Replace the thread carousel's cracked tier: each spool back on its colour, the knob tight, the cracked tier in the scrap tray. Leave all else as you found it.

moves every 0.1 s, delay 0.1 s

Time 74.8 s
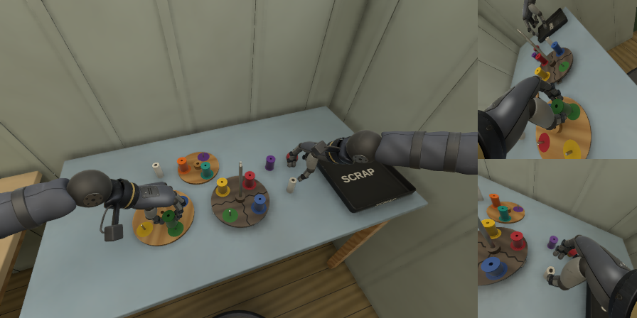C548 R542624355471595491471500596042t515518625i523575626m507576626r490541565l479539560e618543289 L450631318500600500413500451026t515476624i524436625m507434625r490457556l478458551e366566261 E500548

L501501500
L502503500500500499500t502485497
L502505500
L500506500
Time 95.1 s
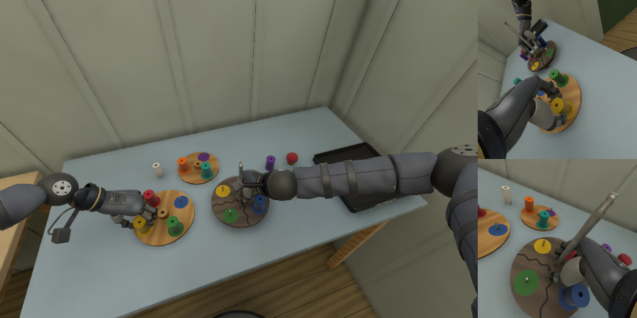C548 R499641342470595493476500597026t515524624i524564626m507566626r490541565l479539560e593566307 L427640317502600500403502474040t514481624i524426625m506426625r490458558l478459552e363563252 E500548

Rt501516497i500496498m499493497r500500498l500500498 Lt501501500r500501506l501500504
Rt502522494i499493497m499490496r500500497l501500497 Ll501500502
R500496500t501517496i499493498m500491497 L500496500r500500504l500500502
R500488500r500500497l501501497 L500488500r500500502
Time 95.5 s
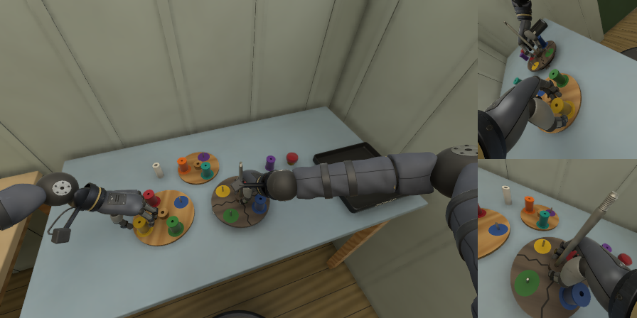C548 R499641342470595492476500597023t515527624i524564625m506566626r490541563l479539557e593566307 L427640317502600500403502474042t515482624i524425625m506425625r490459564l478460557e363563252 E500548

R500476500t501516496r500500497 L503480503498501500500r500500502l500500502
R500461500l500500498e506473502 L508477509494502499500
R500451500t502518495i499492498m499489496r500500497l500500498e506466502 L513480515490503498500r500500501
R500447501t502520494l500500498e505464501 L517487520487505498500
